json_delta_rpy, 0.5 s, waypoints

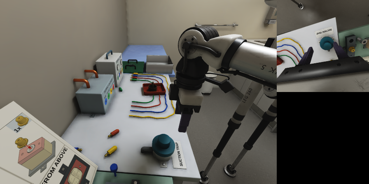R 611 -18 162, 1 0 -100, 36 93 0, 68. Camera 805 233 438, -20 -83 -52, -97 24 -1

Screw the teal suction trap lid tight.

{"arm": {"position": {"x": -6.7, "y": 0.2, "z": 6.7}, "rotation": {"roll": 0.0, "pitch": 0.4, "yaw": -0.2}}}
